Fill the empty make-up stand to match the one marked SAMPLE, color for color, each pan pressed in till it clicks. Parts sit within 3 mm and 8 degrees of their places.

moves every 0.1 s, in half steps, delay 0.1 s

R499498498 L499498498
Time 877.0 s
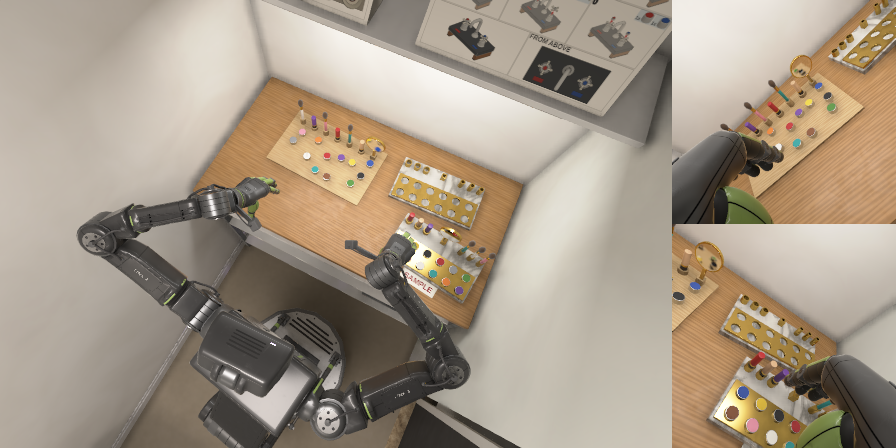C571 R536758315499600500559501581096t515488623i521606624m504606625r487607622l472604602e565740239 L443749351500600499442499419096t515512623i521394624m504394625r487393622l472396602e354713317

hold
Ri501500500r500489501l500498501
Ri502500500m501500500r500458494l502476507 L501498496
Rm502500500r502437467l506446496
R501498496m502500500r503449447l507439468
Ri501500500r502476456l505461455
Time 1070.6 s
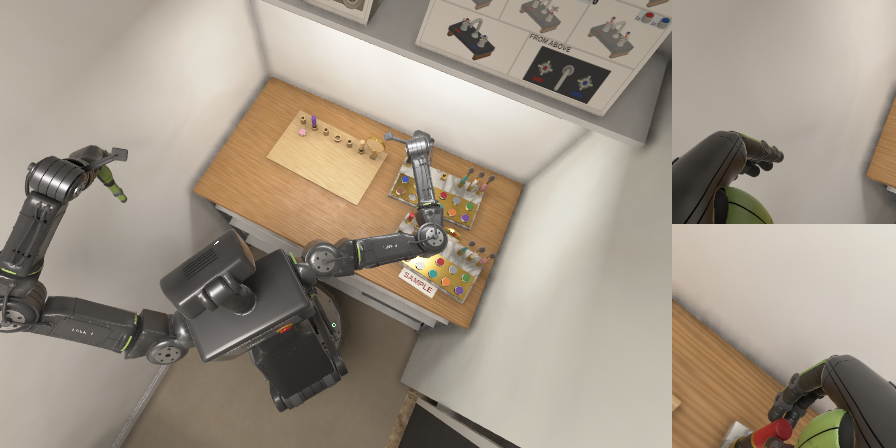C571 R569798421500600500543500590011t516535623i524560624m507561624r490543556l478542551e563753322 L366692345500600499548499412096t515512623i521394624m504394625r487393622l472396602e337683271

R498506494
R498506494
R499502496
R498500499
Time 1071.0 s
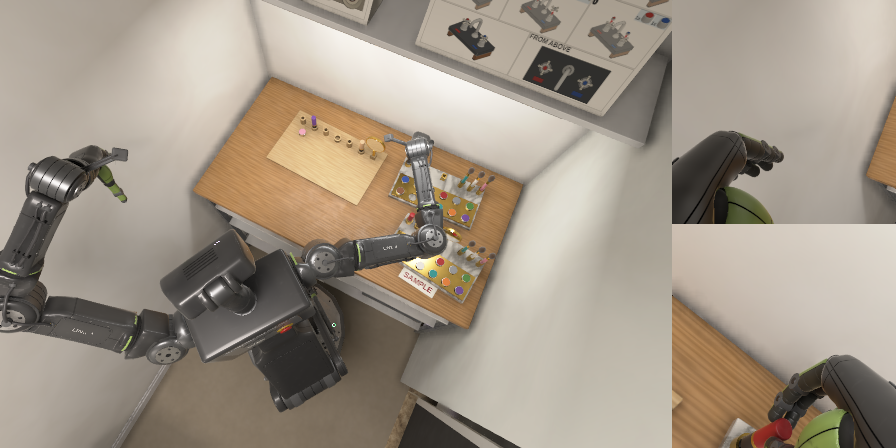C571 R569799421500600500543500590011t516535623i524560624m507561624r490543556l478542551e563754322 L366692345500600499548499412096t515512623i521394624m504394625r487393622l472396602e337683271

R498500499
R499502498
R499504498
R499504498
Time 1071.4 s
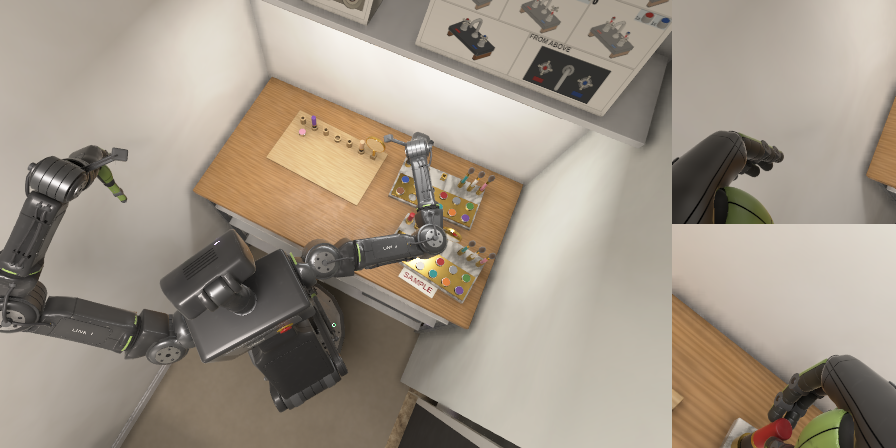C571 R569800421500600500543500590011t516535623i524560624m507561624r490543556l478542551e563754322 L366692345500600499548499412096t515512623i521394624m504394625r487393622l472396602e337683271

R499506498
R499506496502500499500
R499508496
R499508496502500501500
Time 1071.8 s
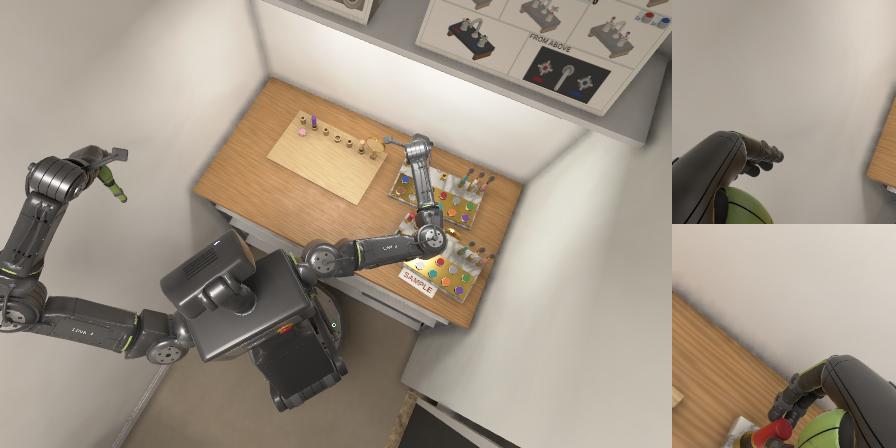C571 R569802420500600501543499590011t516535623i524560624m507561624r490543556l478542551e563754322 L366692345500600499548499412096t515512623i521394624m504394625r487393622l472396602e337683271

R499508498
R498506499502500499500
R498506499
R499504498
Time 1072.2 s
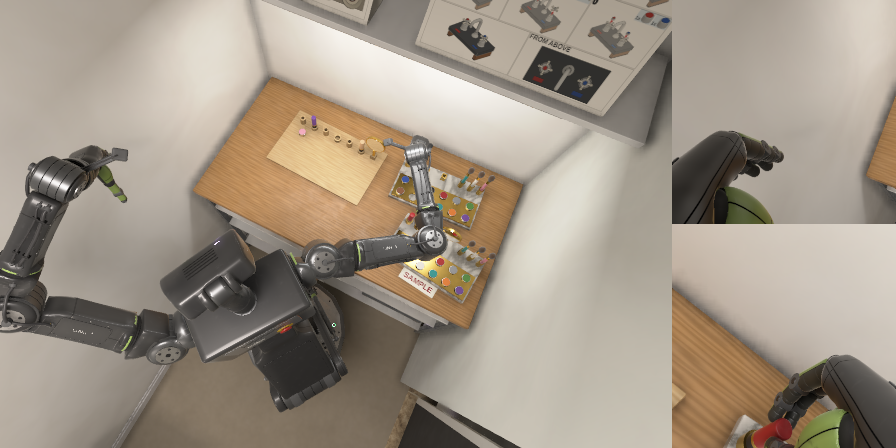C571 R569804420500600502543498590011t516535623i524560624m507561624r490543556l478542551e563754321 L366692345500600499548499412096t515512623i521394624m504394625r487393622l472396602e337683271

R499502498
hold
hold
Rt501515495m499491496
Rt500507498i499497499m499496498
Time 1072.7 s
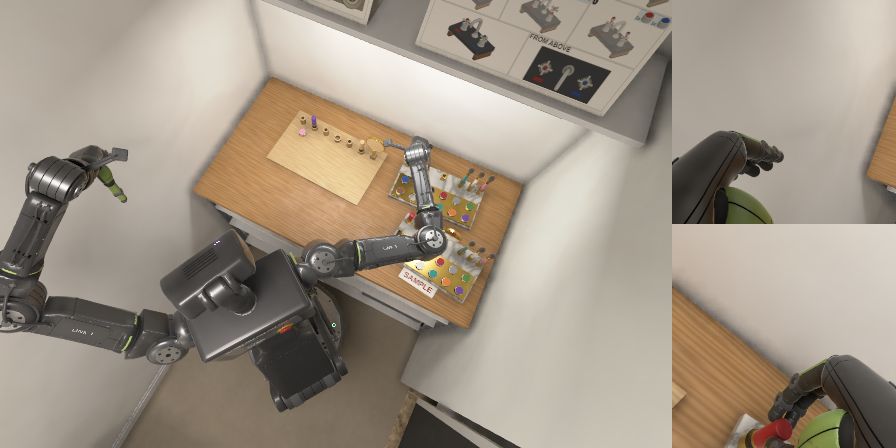C571 R569805420500600502543498590011t516535623i524560624m507561624r490543556l478542551e563754321 L366692345500600499548499412096t515512623i521394624m504394625r487393622l472396602e337683271

R498494499t500499500i500501500m500501500
Rt500498500i500503500m501503500
R499492498t500496500i500504500m501504500
R499484498t500493500i500507500m500506500r500498502l500499502
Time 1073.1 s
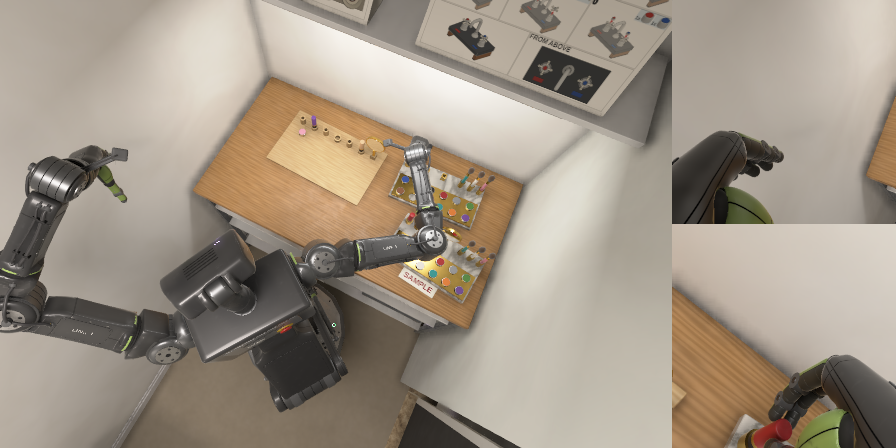C571 R569805420500600502543498590014t515533624i524562625m507563625r490543556l478542551e563754321 L366692345500600499548499412096t515512623i521394624m504394625r487393622l472396602e337683271

R496472499t500493501m500506501r500499504
R477454506500498500500i500504501m499504501r500497505l501498506
R457438518500496500500t500497501r500499506l500499503
R437432527500494500500l501498504e494484539
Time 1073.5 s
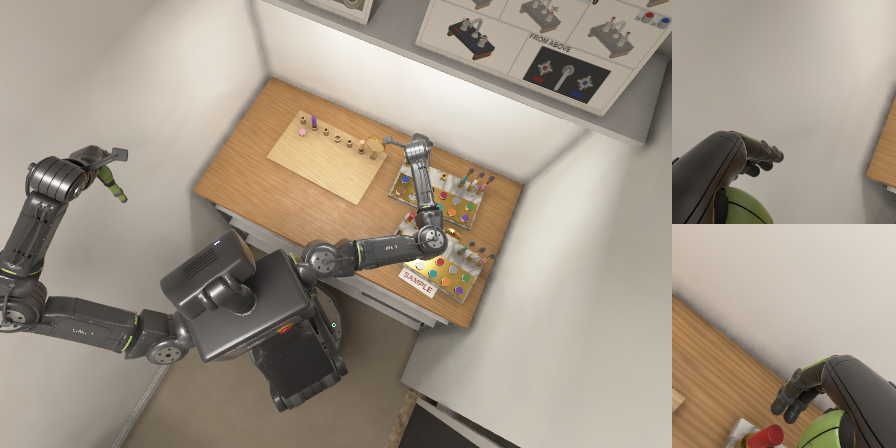C571 R567799421500600502542498591028t515526624i524569625m507569625r490541559l478541554e563753321 L366692345500600499548499412096t515512623i521394624m504394625r487393622l472396602e337683271

R426436532500494500500r500501503l501499503e490484548
R418442534500492500500r500500502
R415450537498492499500r500500502l500500502
R411464538498490499500
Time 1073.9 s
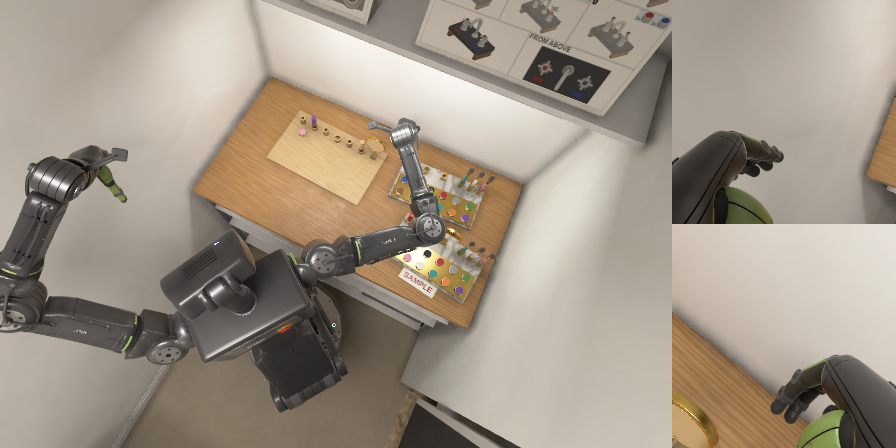C571 R552786428500600502538498593030t515524625i524569626m506569625r490541564l479539558e562749331 L366692345500600499548499412096t515512623i521394624m504394625r487393622l472396602e337683271

R407476539500490500500r500500501
R405490540500490500500
R405502542500490500500
R405514542500490500500
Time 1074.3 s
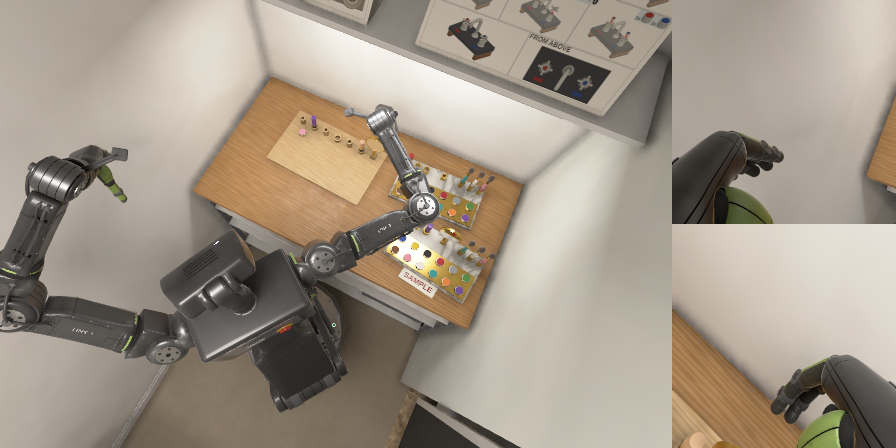C571 R533781438500600501531499595030t515524625i524569626m506569625r490540566l478539559e557742344 L366692345500600499548499412096t515512623i521394624m504394625r487393622l472396602e337683271

R407522539500490500500
R409526539500490500500
R411528538501492502500e449476557
R411532538502492501500e441476559
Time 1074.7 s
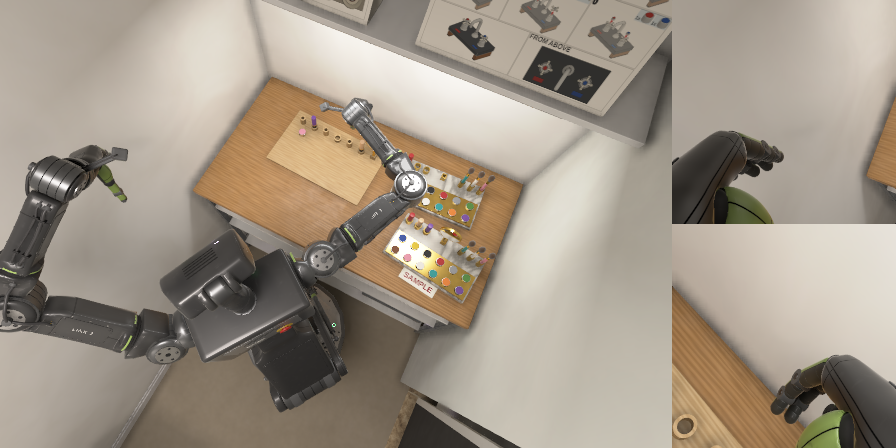C571 R513786447500600500524500597030t515524625i524569626m506569625r490540566l478539559e548736357 L366692345500600499548499412096t515512623i521394624m504394625r487393622l472396602e337683271

R411530538502490499500
R410530536500490500500
R410530536500492500500
R415530537502492499500
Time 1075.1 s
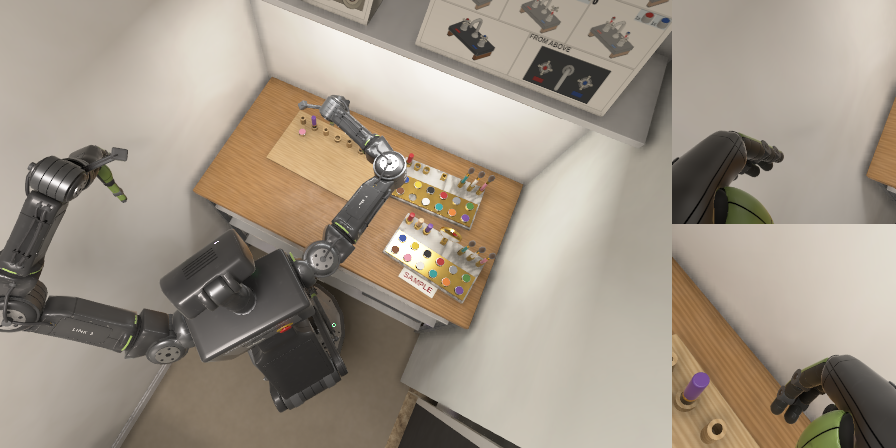C571 R493794456500600500517500599030t515524625i524569626m506569625r490540566l478539559e534732370 L366692345500600499548499412096t515512623i521394624m504394625r487393622l472396602e337683271

R422526533502494499500
R444518521500496500500
R466510511
R485502504
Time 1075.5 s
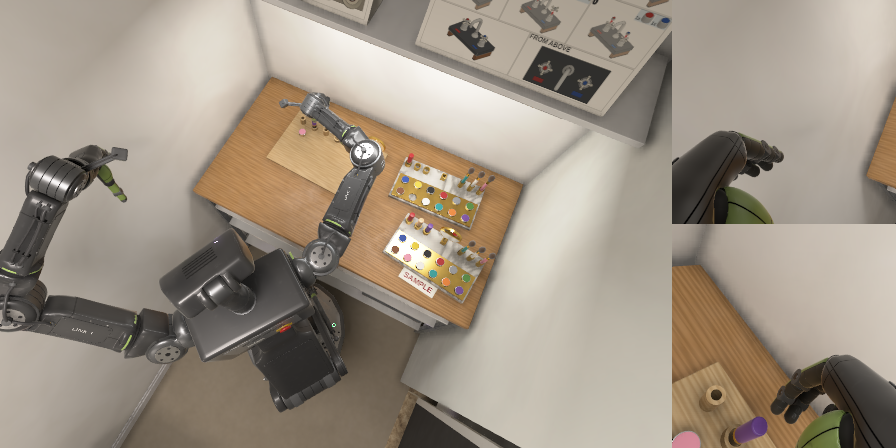C571 R478800464500600500513500599030t515524625i524569626m506569625r490540566l478539559e519734379 L366693345500600499548499412096t515512623i521394624m504394625r487393622l472396602e337683271

hold
hold
hold
R499510498
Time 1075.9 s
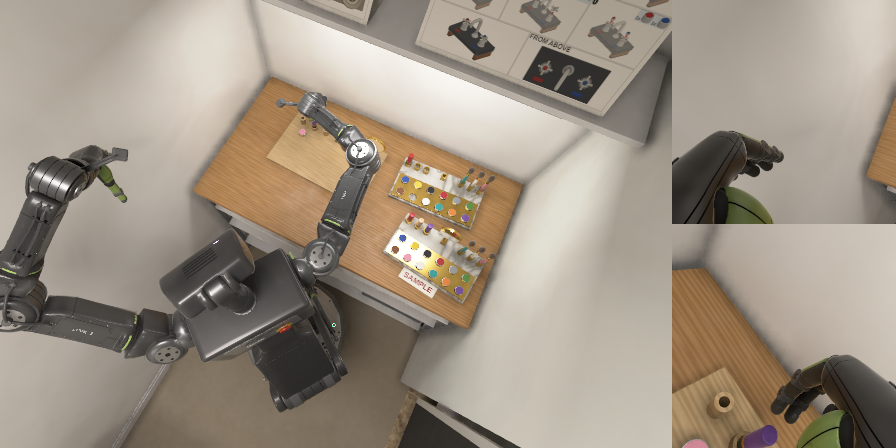C571 R476801465500600500512500599030t515524625i524569626m506569625r490540566l478539559e518734380 L366692345500600500548499412096t515512623i521394624m504394625r487393622l472396602e337683271

R501522498e494502502
R501528498502500499500
R499524498502500501500
R501516498
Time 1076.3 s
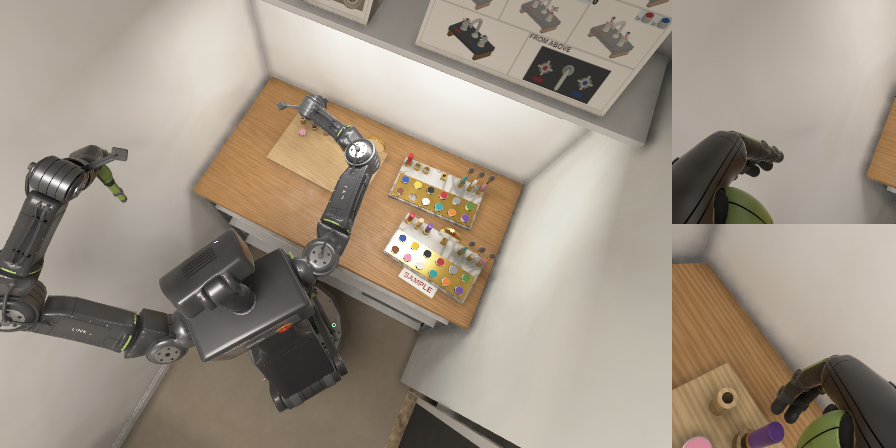C571 R476805465500600500512500599030t515524625i524569626m506569625r490540566l478539559e517735380 L366692345500600499548499412096t515512623i521394624m504394625r487393622l472396602e337682271

R501502498
hold
hold
hold
hold
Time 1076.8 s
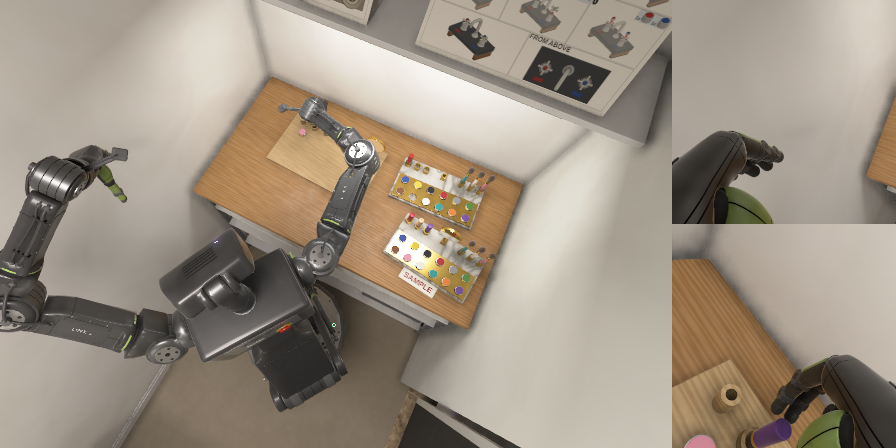C571 R476807465500600501512499599030t515524625i524569626m506569625r490540566l478539559e517736380 L366692345500600499548499412096t515512623i521394624m504394625r487393622l472396602e337682271

Rt500512500i500488500m500488500
Rt500505499i500497499m500498499
Rt501512497i499494498m500495498r500500498l501500498
Rt500505500i500495500m500494500r500500501l501500500
Rt500501501i500497501m500497501r500500501l500500501
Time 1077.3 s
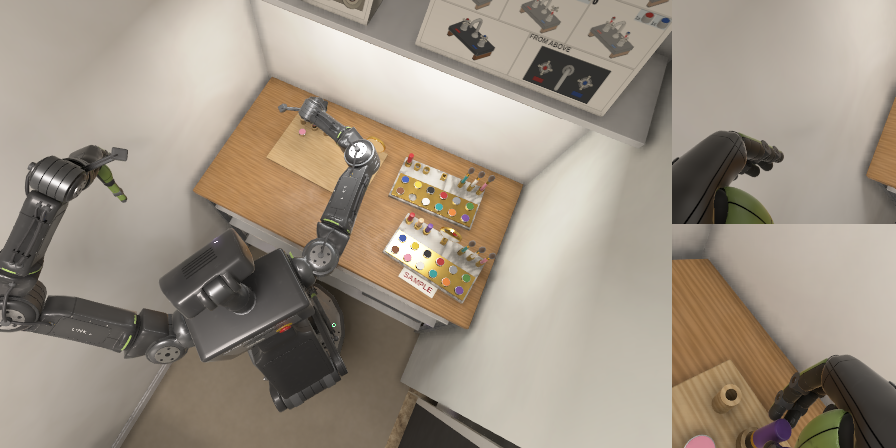C571 R476807465500600501512499599017t515532624i524563625m506564625r490540565l479539559e517736380 L366692345500600499548499412096t515512623i521394624m504394625r487393622l472396602e337682271

Rt500498500i500502500m500501500r500500501l500500501
Rt501508496i499500498m500500497r500500498l500500499
Rt501513495i499498498m500497497r500500497l501500497
R499490498t500505498i499498499m500498499r500500497
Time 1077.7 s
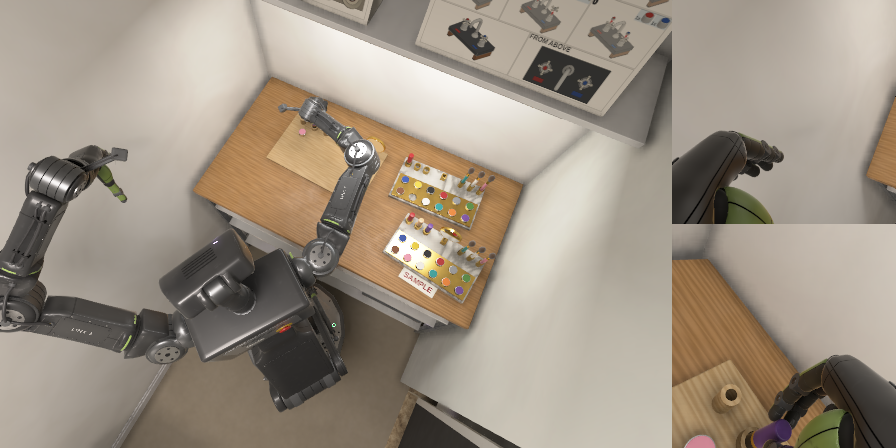C571 R476807465500600501512499599014t516533624i524562625m506563625r490540566l479539559e517736380 L366692345500600499548499412096t515512623i521394624m504394625r487393622l472396602e337682271

R499476496t500504499i499496499m500496499r500500497l501501497
R507454494t500506499i499495499m500495499r500500497
R524434489t500508498r500500497l500500498
R550428485500502500500t500510497i500495499m500495498r500500497l500500498
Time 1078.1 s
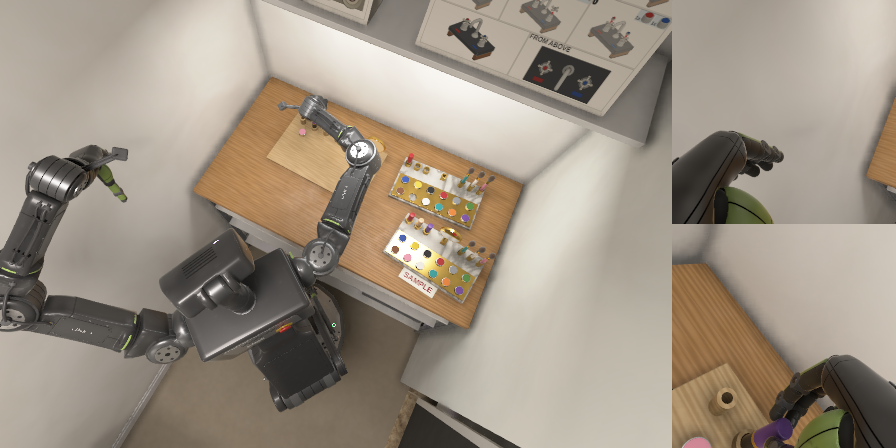C571 R477803465500600501512499599012t516535623i523562625m506562624r490540562l479540556e518735379 L366693345500600499548499412096t515512623i521394624m504394625r487393622l472396602e337682271

R575440478500504500500t500511497i500494499m500494498l500500498
R592454472500506500500t501512496i499493498m500493497r500501497l500501498
R597466468500506500500t501513496l500501498
R597472468500506500500t501514495m499492497
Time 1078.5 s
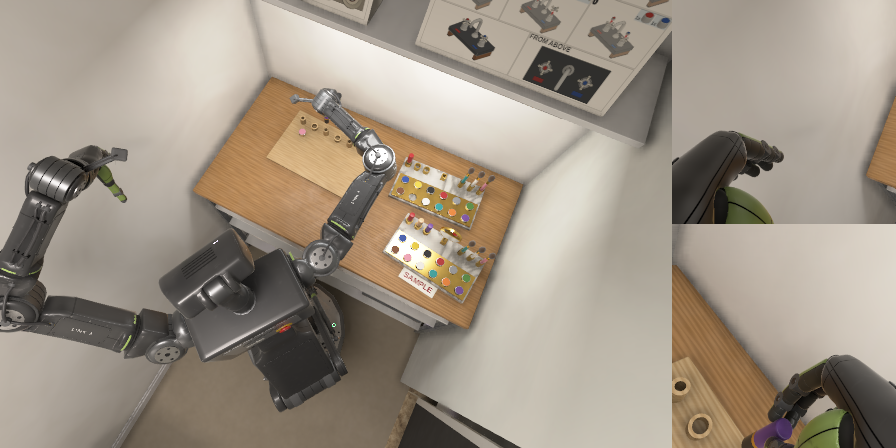C571 R491790461500600501515499599011t515535623i524561625m507562624r491540559l479540553e531732372 L366692345500600499548499412096t515512623i521394624m504394625r487393622l472396602e337682271

R599472466498506499500t501515494i499493497r499501499l500501499
R598472464498504499500t501516494i499492497m499491497r499501499l500501499
R595474460500504500500
R596474458500506500500
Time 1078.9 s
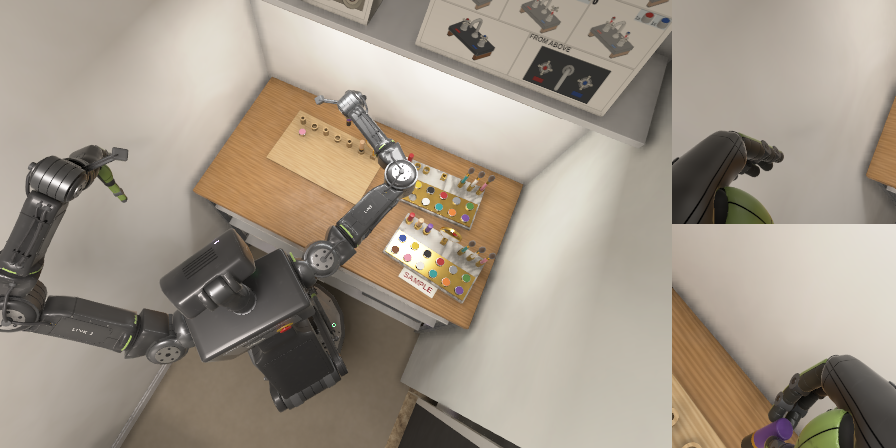C571 R513785454500600500519500598011t515536623i524560625m506562625r490542557l478541551e544734361 L366692345500600499548499412096t515512623i521394624m504394625r487393622l472396602e337683271

R596476456500506500500r500502499
R594474455500506500500
R594474455500506500500
R593474453500506500500e528528449
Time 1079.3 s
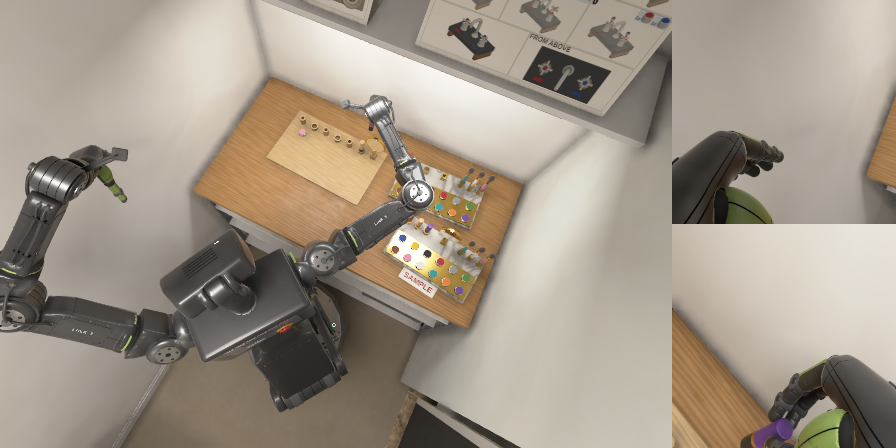C571 R534780444500600501523499597010t515536623i524560625m506561625r490543556l478542551e554739348 L366692345500600499548499412096t515512623i521394624m504394625r487393622l472396602e337683271

R590476449499506498500e522534451
R591480447499506498500e519534456
R590486447500506500500e515534457
R591502445498506501500
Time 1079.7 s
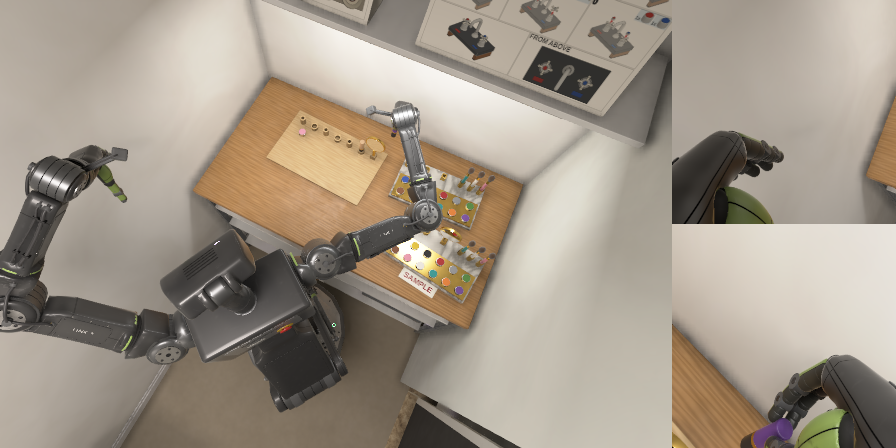C571 R554775434500600501528499596010t515536623i524560625m506561625r490543556l478542551e560746337 L366692345500600499548499412096t515512623i521394624m504394625r487393622l472396602e337683271

R585518445500506500500
R579538446
R572554450500504500500
R563566456500504500500
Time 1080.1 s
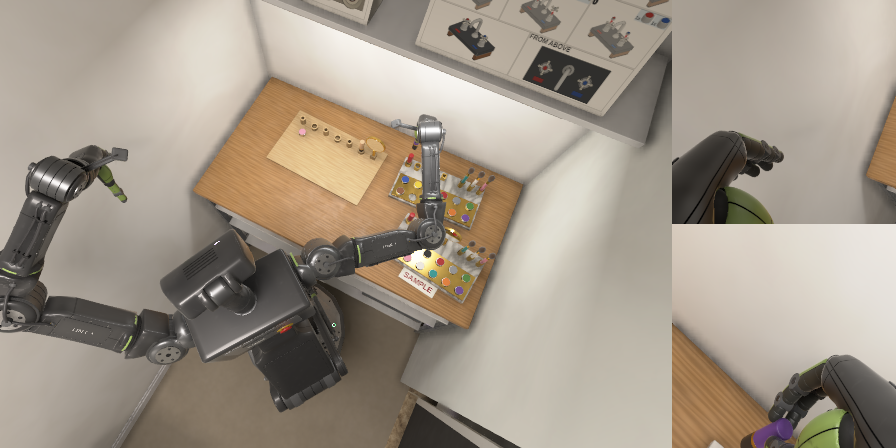C571 R572780422500600501531499595010t515536623i524560625m506561625r490543556l478542551e562753326 L366692345500600499548499412096t515512623i521394624m504394625r487393622l472396602e337683271

R550572464e501530465
R538562471499502498500
R524542481
R511522489
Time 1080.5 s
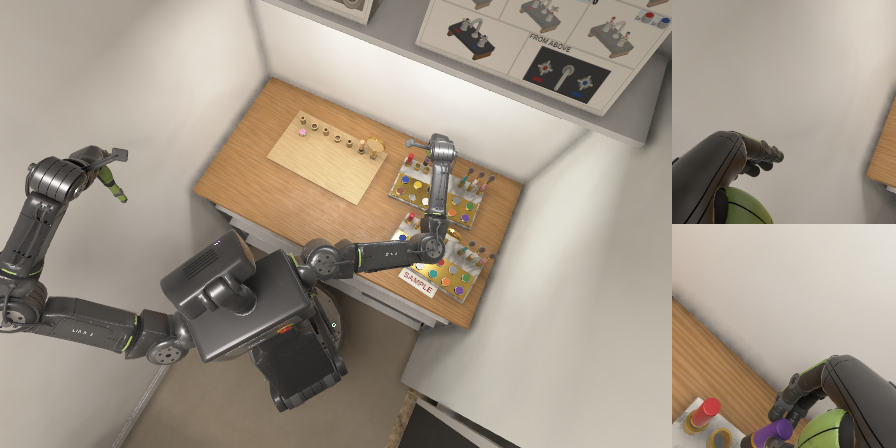C571 R584794414500600501534499594010t515536623i524560625m506561625r490543556l478542551e563759318 L366692345500600500548499412096t515512623i521394624m504394625r487393622l472396602e337683271

R503508495
hold
hold
hold
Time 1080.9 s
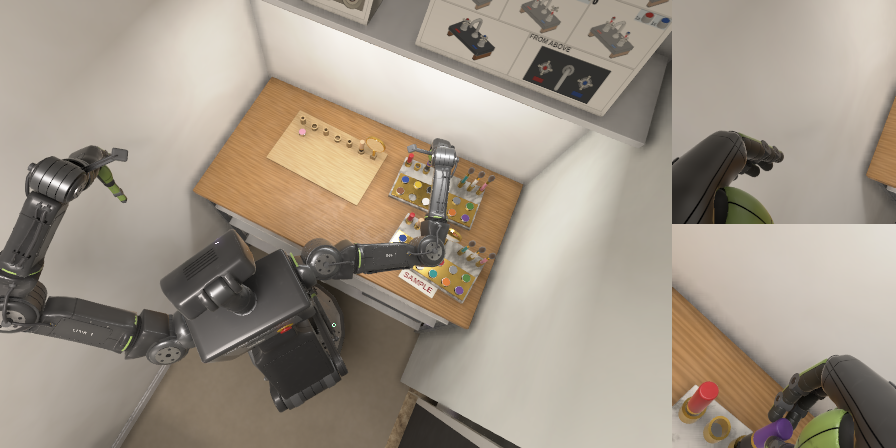C571 R586798413500600501534499594010t515536623i524560625m506561625r490543556l478542551e563760316 L366692345500600499548499412096t515512623i521394624m504394625r487393622l472396602e337683271

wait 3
R498496501
hold
R498496499
hold
hold
R499502496
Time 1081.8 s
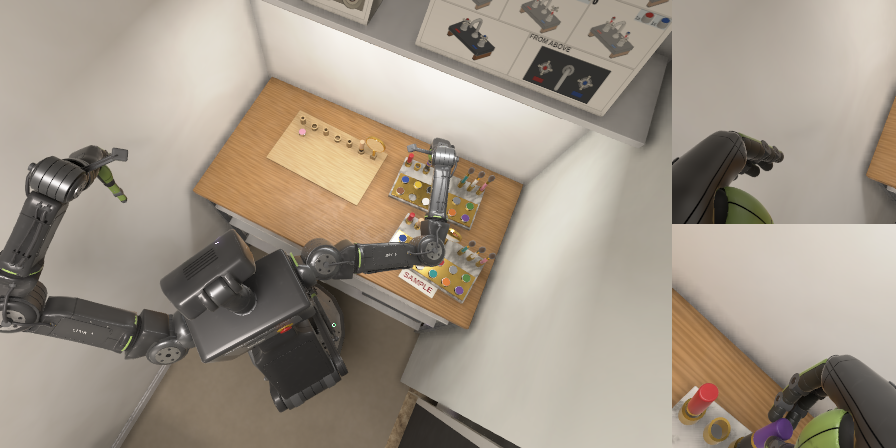C571 R586797413500600501534499594010t515536623i524560625m506561625r490543556l478542551e563760317 L366692345500600499548499412096t515512623i521394624m504394625r487393622l472396602e337683271

R498506494
R498506494
R499502496
R498500499
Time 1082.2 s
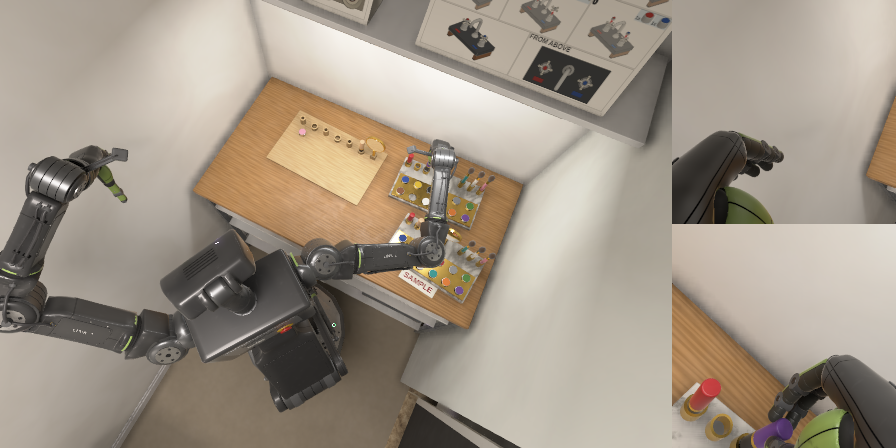C571 R586799413500600501534499594010t515536623i524560625m506561625r490543556l478542551e563760316 L366692345500600499548499412096t515512623i521394624m504394625r487393622l472396602e337683271

R498502499
R498502499t501515495i498491497m500490496
R499502498
R499502498
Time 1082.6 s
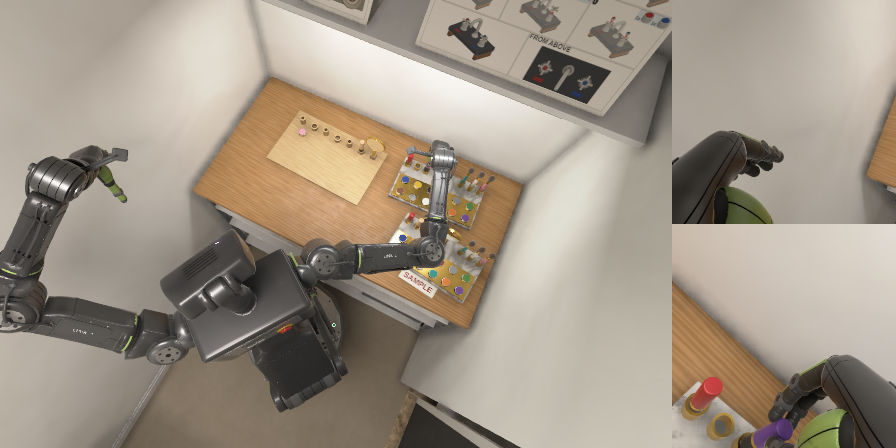C571 R585800413500600501534499594010t515535623i523560624m506561625r490543556l478542551e563760316 L366692345500600499548499412096t515512623i521394624m504394625r487393622l472396602e337683271

R499506498
R497508497502500499500
R497508497504500499500
R497506497
